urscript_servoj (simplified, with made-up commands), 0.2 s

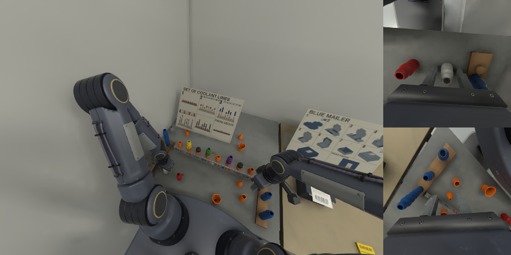R joints 10 16 27 129 -36 49 -2, 322 -165 152, 0 0 -100, -72 69 0, 45. L joints 17 26 -10 141 -72 14 44, 260 291 25, 0 0 -100, 2 100 0, 48. Torso joints 580. Base. Camera 44 32 741, 60 26 -75, 40 -92 0
right: servoj([0.1694, 0.2738, 0.4703, 2.2584, -0.6289, 0.8487, -0.0387])
right: rq_move(152)
left: servoj([0.2881, 0.4622, -0.1766, 2.4555, -1.2575, 0.2482, 0.7664])
left: rq_move(145)
set_torso([0.580])
set_base([0.000, 0.000, 0.0000])

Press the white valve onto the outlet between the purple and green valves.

right: servoj([0.1694, 0.2759, 0.4693, 2.2594, -0.6312, 0.8465, -0.0369])
left: servoj([0.2744, 0.4782, -0.1949, 2.4530, -1.2854, 0.2354, 0.7955])
left: rq_move(218)
set_base([0.000, 0.000, 0.0003])
